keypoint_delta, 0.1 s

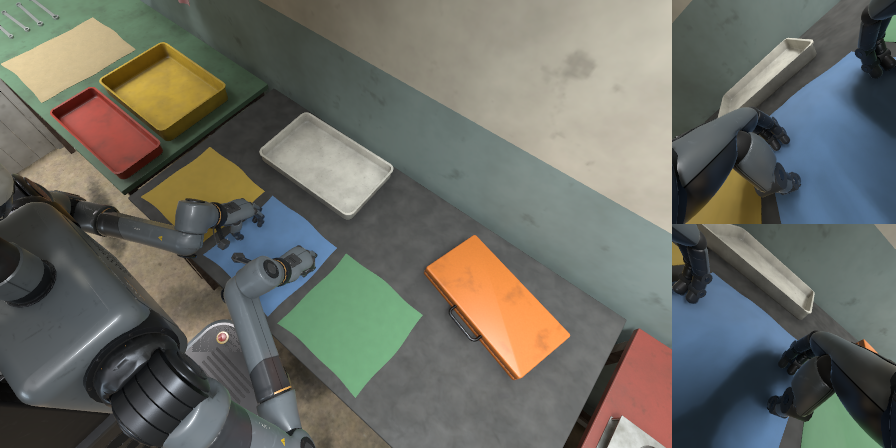R -102 959 384, 0 100 1, 67 -1 74, 45, tips 17 16 123, 26 78 125, 6 77 125, -13 41 67. L -245 960 511, 1 100 0, -66 1 -75, 46, tips 17 -16 124, 26 -78 125, 6 -78 125, -13 -40 67. Base. Camera 977, 0 88 48, 100 0 0

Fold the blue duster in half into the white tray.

R500502501496500496502500503t500500500i500499500m500500500r500500499 L500503500495499496501499502t500500500i500499500m500500499r500500500 B500500500
